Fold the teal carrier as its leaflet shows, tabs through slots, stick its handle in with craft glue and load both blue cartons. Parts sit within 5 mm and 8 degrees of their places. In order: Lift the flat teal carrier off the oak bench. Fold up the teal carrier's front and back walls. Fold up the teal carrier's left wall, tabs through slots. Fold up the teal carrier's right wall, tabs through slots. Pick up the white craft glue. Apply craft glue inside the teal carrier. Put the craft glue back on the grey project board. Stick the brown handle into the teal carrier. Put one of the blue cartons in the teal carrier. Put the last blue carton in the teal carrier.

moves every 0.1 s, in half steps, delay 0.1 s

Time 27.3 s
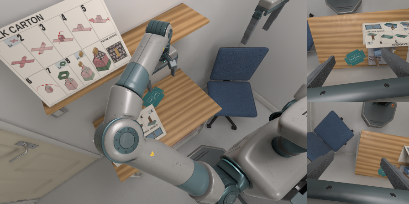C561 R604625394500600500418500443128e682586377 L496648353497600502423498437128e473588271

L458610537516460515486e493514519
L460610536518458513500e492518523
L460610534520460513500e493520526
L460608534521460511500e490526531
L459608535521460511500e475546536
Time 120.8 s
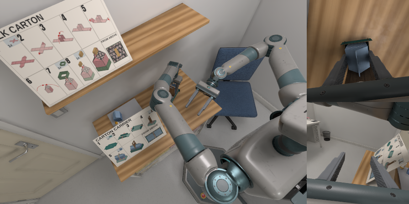C561 R537700337437527427424500565070e656666418 L515762417500600500586500449056e494666338

hold
hold
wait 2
L499498494
hold
hold
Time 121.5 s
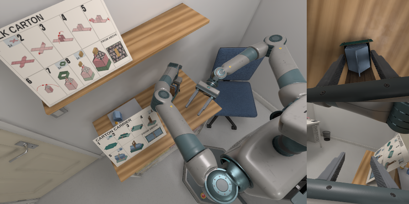C561 R537700337437527427424500565070e656666418 L515765417500600500586500449072e495669338

L499498497
hold
L499494497
L499462497
L499424497
L490390505500494496500
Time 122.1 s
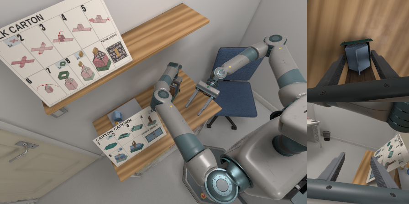C561 R537700337437527427424500565070e656666418 L515762417500600500586500449072e495668338

L477380509498486489500
L453384515497478486500
L430396510494474487500
L407420493495474490500
L394442473495474492500
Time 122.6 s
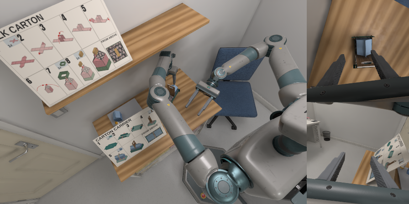C561 R537700337437527427424500565070e656666418 L506738420508600498592492461072e492657337

L385468453496476495500
L382484439497478498500
L383496431497480501500
L385502427498482503500
L385506427498482503500
